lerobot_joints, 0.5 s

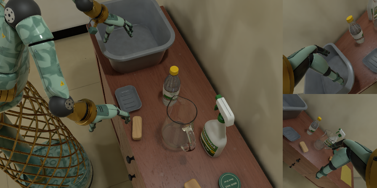R joints 150 -8 -60 133 -89 56 60, 318 -326 301, 0 0 -100, 100 0 0, 81, tips 13 -10 103, 18 89 104, 3 90 105. L joints 134 -1 32 102 84 32 -77, 457 42 244, 0 0 -100, -100 0 0, 81, tips 13 10 103, 18 -89 104, 3 -89 105. Torso joints 785. Camera 273 -723 1042, 19 52 -83, 94 -34 0
{"right_j1.pos": 149.7, "right_j2.pos": -7.9, "right_j3.pos": -59.7, "right_j4.pos": 133.3, "right_j5.pos": -89.1, "right_j6.pos": 55.5, "right_j7.pos": 60.3, "right_grip.pos": 100, "right_thumb_x.pos": 12.6, "right_thumb_y.pos": -10.3, "right_thumb_z.pos": 103.3, "right_index_x.pos": 17.8, "right_index_y.pos": 89.0, "right_index_z.pos": 104.3, "right_middle_x.pos": 3.4, "right_middle_y.pos": 89.6, "right_middle_z.pos": 105.3, "left_j1.pos": 134.1, "left_j2.pos": -1.4, "left_j3.pos": 32.1, "left_j4.pos": 102.0, "left_j5.pos": 83.8, "left_j6.pos": 31.9, "left_j7.pos": -77.0, "left_grip.pos": 100, "left_thumb_x.pos": 12.7, "left_thumb_y.pos": 10.3, "left_thumb_z.pos": 103.3, "left_index_x.pos": 17.8, "left_index_y.pos": -89.0, "left_index_z.pos": 104.3, "left_middle_x.pos": 3.4, "left_middle_y.pos": -89.5, "left_middle_z.pos": 105.3, "t1.pos": 784.6}

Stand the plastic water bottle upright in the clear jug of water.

{"right_j1.pos": 147.1, "right_j2.pos": -11.1, "right_j3.pos": -52.0, "right_j4.pos": 131.0, "right_j5.pos": -81.9, "right_j6.pos": 54.0, "right_j7.pos": 62.5, "right_grip.pos": 91, "right_thumb_x.pos": 12.7, "right_thumb_y.pos": -4.8, "right_thumb_z.pos": 104.7, "right_index_x.pos": 17.8, "right_index_y.pos": 84.8, "right_index_z.pos": 105.6, "right_middle_x.pos": 3.4, "right_middle_y.pos": 88.0, "right_middle_z.pos": 105.3, "left_j1.pos": 134.0, "left_j2.pos": -1.3, "left_j3.pos": 32.1, "left_j4.pos": 101.7, "left_j5.pos": 84.2, "left_j6.pos": 31.8, "left_j7.pos": -77.6, "left_grip.pos": 100, "left_thumb_x.pos": 12.7, "left_thumb_y.pos": 10.3, "left_thumb_z.pos": 103.3, "left_index_x.pos": 17.8, "left_index_y.pos": -89.0, "left_index_z.pos": 104.3, "left_middle_x.pos": 3.4, "left_middle_y.pos": -89.5, "left_middle_z.pos": 105.3, "t1.pos": 784.6}
